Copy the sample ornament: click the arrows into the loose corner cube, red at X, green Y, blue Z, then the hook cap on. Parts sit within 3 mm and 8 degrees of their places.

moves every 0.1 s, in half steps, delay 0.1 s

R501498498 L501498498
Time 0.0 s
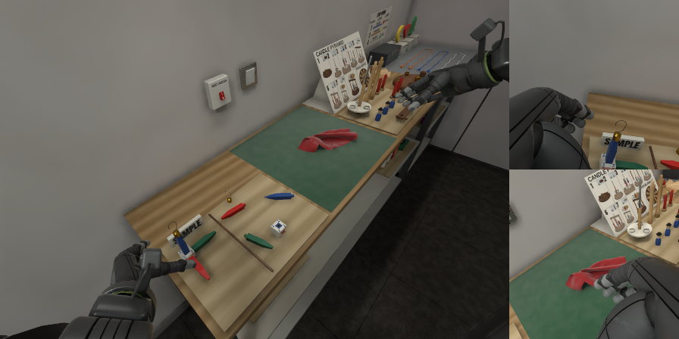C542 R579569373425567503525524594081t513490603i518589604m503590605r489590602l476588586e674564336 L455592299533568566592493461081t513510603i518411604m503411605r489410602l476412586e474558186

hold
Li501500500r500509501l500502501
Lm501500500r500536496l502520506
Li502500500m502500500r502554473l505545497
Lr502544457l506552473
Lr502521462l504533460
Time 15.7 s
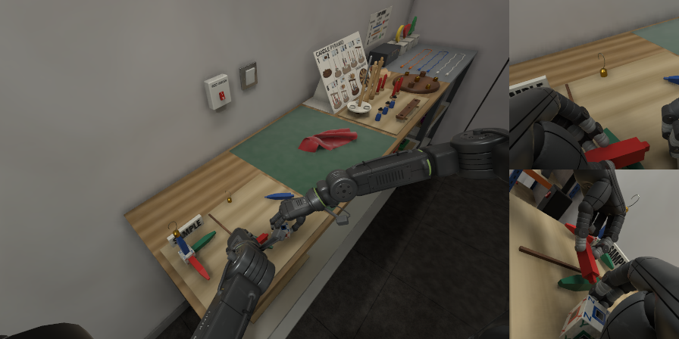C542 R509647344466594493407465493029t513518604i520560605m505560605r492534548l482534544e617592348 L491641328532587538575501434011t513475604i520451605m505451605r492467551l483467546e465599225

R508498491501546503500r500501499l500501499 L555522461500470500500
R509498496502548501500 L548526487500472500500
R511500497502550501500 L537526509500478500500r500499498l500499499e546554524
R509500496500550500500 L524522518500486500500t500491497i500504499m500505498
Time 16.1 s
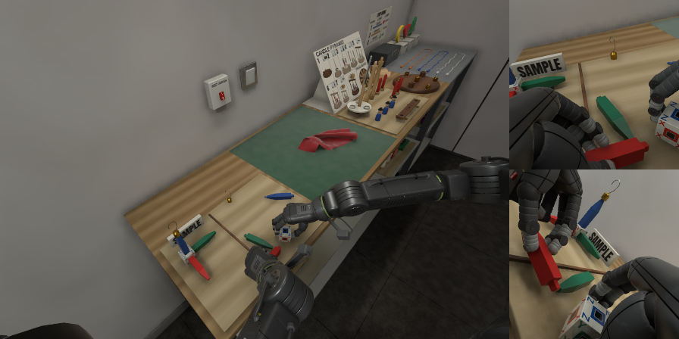C542 R510647341464593499407464513029t513518604i520559605m505560605r492535548l482535543e621605340 L499644322527587542584501446010t513474604i520451605m505451605r492467550l482467545e471606223

R508502495500548500500r500501499 L516514517t498493498i500501500l500499499
R508504495500542500500 L510508511r500499499l500499499
R506504494503532499500 Lm500506497
R505504496503522499500
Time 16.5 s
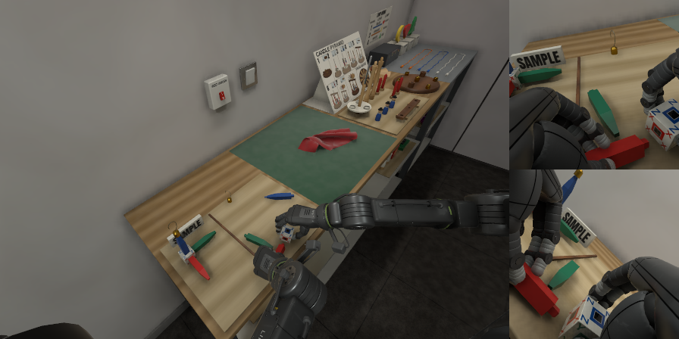C542 R511646341465593510416464540028t512519604i520559605m505560605r492536547l481535543e621618324 L502647325524586544587501451009t513473604i520453605m505450606r492466548l482466543e476611227

R504504498
Lr499499499l500499500
hold
hold
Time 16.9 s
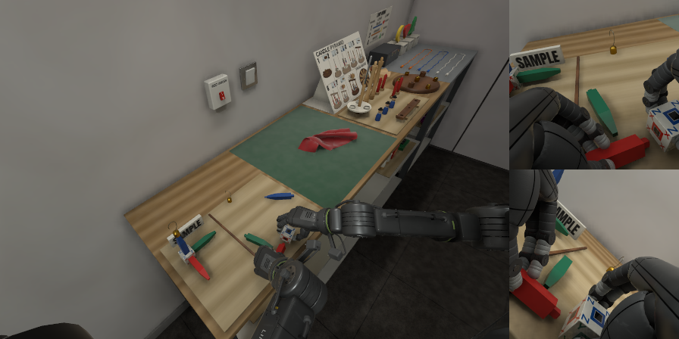C542 R511646341466593513419464545028t513519604i520559605m505560605r492536547l481535543e621620322 L502647325524586544587501451009t513474604i520453605m505450606r492465547l482465543e476611227

L501498498501500503500
L502498497504500505500
L503498495509500512500
L504498493513502517500
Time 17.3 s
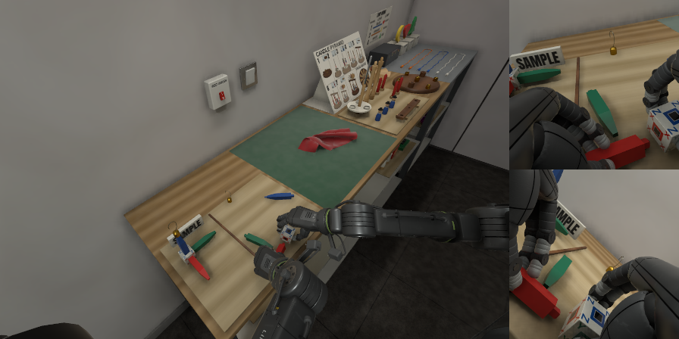C542 R512646341466593513419464545028t513519604i520560605m505560605r492536547l481535543e621620322 L502647325523586545587502451009t513474604i520453605m505450606r491464547l482465543e476611227

L504496493517502522500
L506496494520502524500
L505496496521500527500t499491497m500508496
L507496497523500528500t499490497
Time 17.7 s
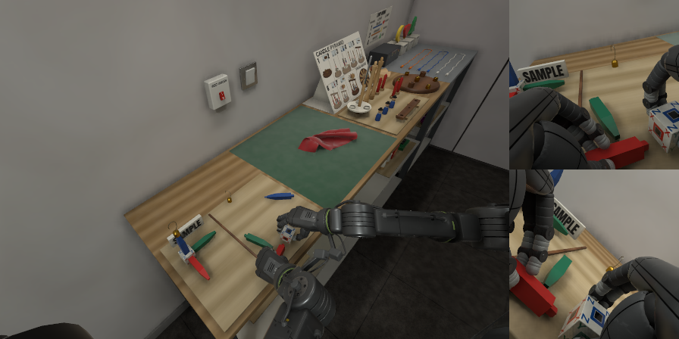C542 R512646341466593513419464545028t513519604i520560605m505560605r492536547l481535543e621620322 L502646324512584554585519451009t513474604i520453605m505451606r491464547l482465543e479613223

L507496497521500527500t499491497r500499500
L508498498520502524500t499490497
L507498500514502518500
L508498503510500511500
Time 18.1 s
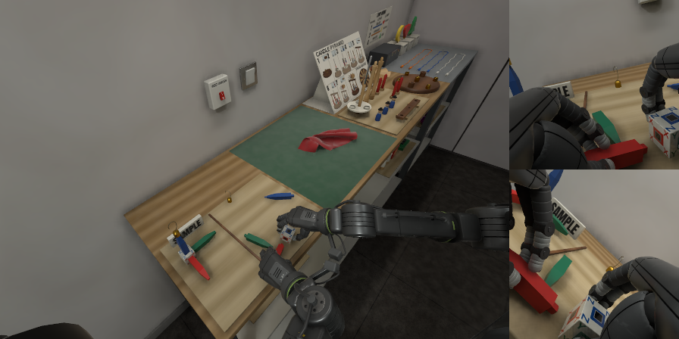C542 R512646341466593513419464545028t513519604i520560605m505560605r492536547l481535543e621620322 L502646324501578562581535454009t513473604i520453605m505451606r491464547l482465543e482615221

L505498503506500506500
hold
hold
hold
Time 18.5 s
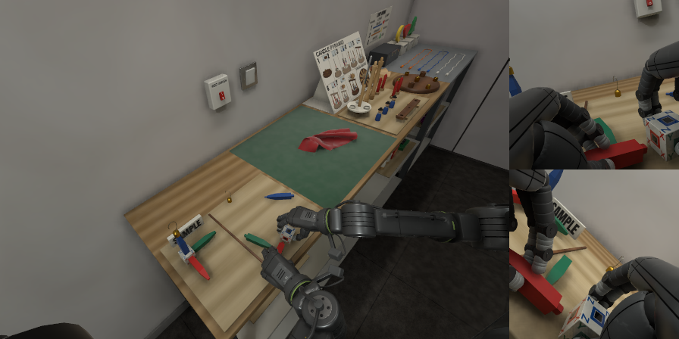C542 R512646341466593513419464545028t513519604i520560605m505560605r492536547l481535543e621620322 L503645325497575566579542455009t513473604i520453605m505451606r491464547l482465543e483616221

L499500497501500498500
L499500494504502498500
L498502492510506495500
L498502492517508492500e482482484
L497502493521510489500
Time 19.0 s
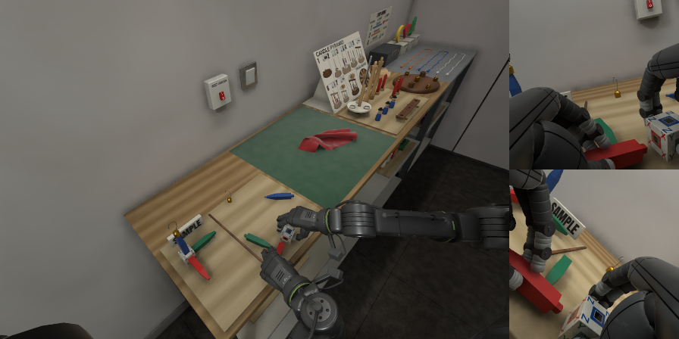C542 R512646341466593513419464545028t513519604i520560605m505560605r492536547l481535543e621620322 L502646324499574567579542455009t513473604i520453605m505451606r491464547l482465543e482615220

L499504497522512488500
L500502500518510490500
L502500504
Lt498490497m499509495
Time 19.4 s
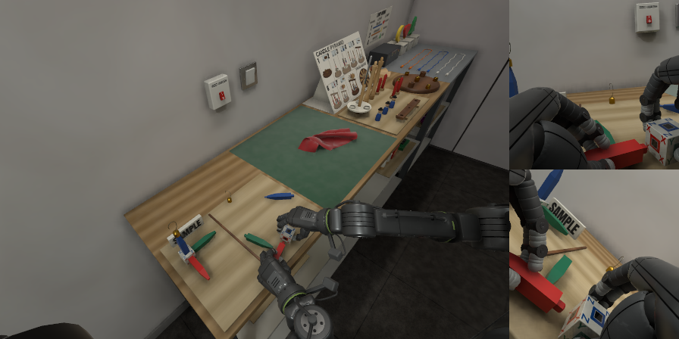C542 R512646341466593513419464545028t513519604i520560605m505560605r492536547l481535543e621620322 L502646324509564576579542455009t513473604i520453605m505451606r491464547l482465543e480612217

L503500502503502499500
hold
hold
L501498498500500500500
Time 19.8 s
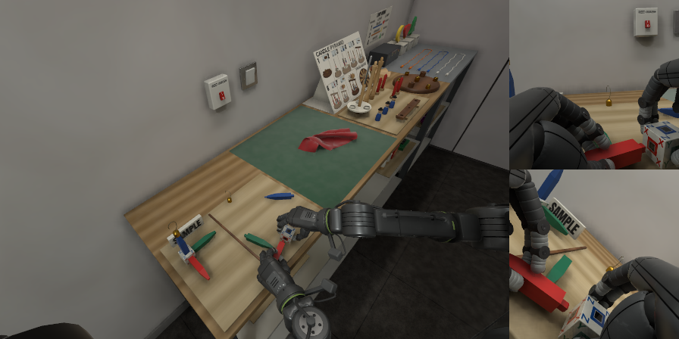C542 R512646341466593513419464545028t513519604i520560605m505560605r492536547l481535543e621620322 L502646325510563577579542455009t513473604i519453605m504451605r491464547l482465543e480612217

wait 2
Rt502517495i499491498m499493498 L503498502500504500500t499484494i500503499m500511494
Rt502520494i499490497m499491497 L504498505502508501500t499481493i499504499m500512494
Rt502521494i499488497m499490497 L506498509502510501500t499480493i499505499m500513494
L506498509i499505498m500513493
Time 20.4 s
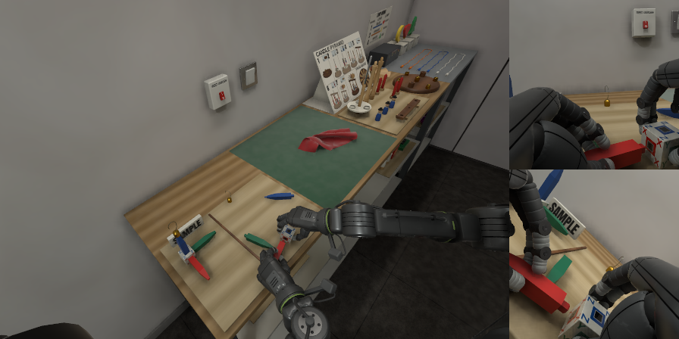C542 R512646341466593513419463545026t513521604i520559605m505560605r492536547l481535543e621620322 L503646325512563577578542453008t513473604i520453605m505451605r491464547l482465543e479611218

Rm500490497 L509498512t499481493
L509500515500502500500
L511500516
L513500517
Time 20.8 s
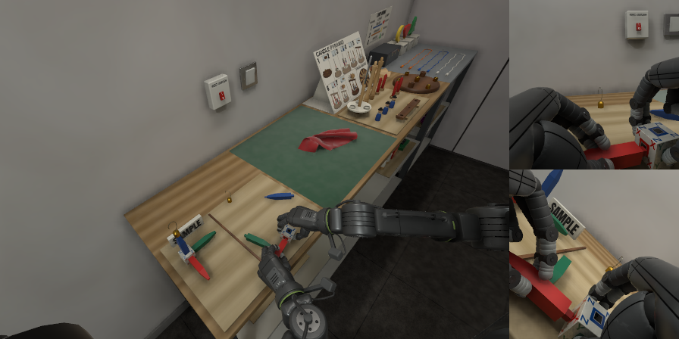C542 R512646341466593514419464545026t511521604i520559605m505559605r492536547l481535543e621620322 L504646327514562577576543452008t512473604i520454604m507451605r491464547l482465543e479612219

L511500516t502480492i499503499
L510500514
Rt508519495 L507500507
L504500500
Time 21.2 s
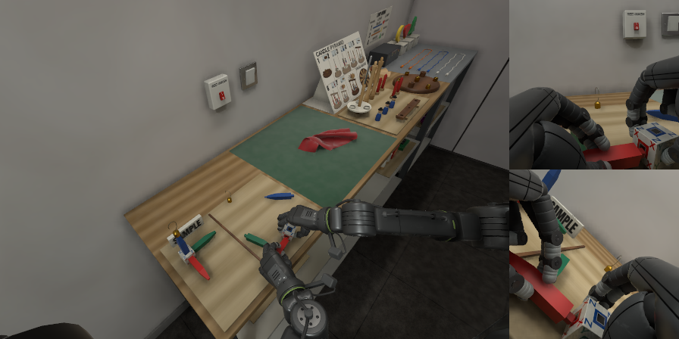C542 R512646342466593514419464546026t508521603i520559605m505560605r492536547l481535543e621620322 L505646329514563577576543452008t509473604i519454604m507451605r491464547l482465543e480613220

L500500496t505480492m497514493
Rt510519494m500489496 L499500494
L499500494
hold
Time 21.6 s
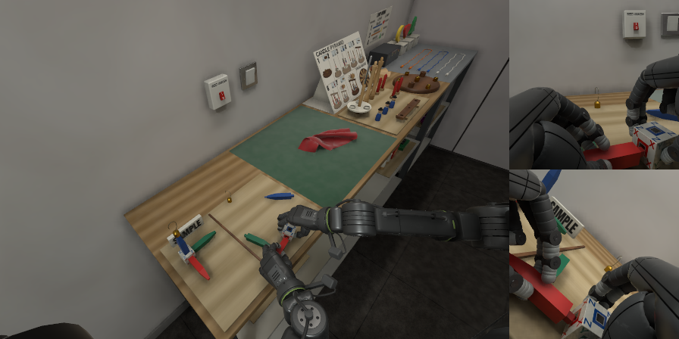C542 R512646342466593514419464545026t510521604i520559605m505560605r492536547l481535543e621620322 L504646328514563577576543451006t512471603i519454604m502451605r491464547l482465543e480612219

Lt502483494
hold
Lt499486495i500503499m503515492
hold
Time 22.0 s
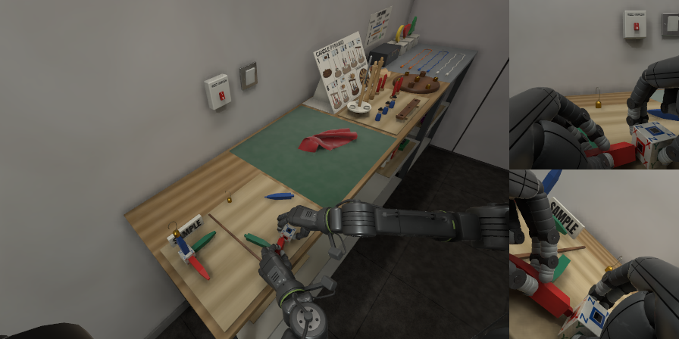C542 R512646342466593514419464545026t514521604i520560605m505559605r492536547l481535543e621620322 L504646327514563577576543451004t515469603i519455604m501451605r491464547l482465543e480612219

Rt504518495i499487497m500490497 L500500500
L499500497t497485494i500502499
L497500493
L496500488
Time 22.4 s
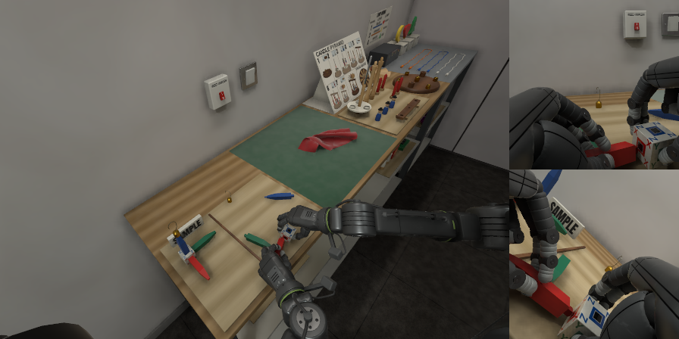C542 R512646342466593514419463545026t514521604i520560605m505559605r492536547l481535543e621620322 L504646327514563577576543451004t515470603i520455604m503451605r491464547l482465543e479612218

L493498484
Rt501519495 L493498484
Lt496485494i499501500
L499500494
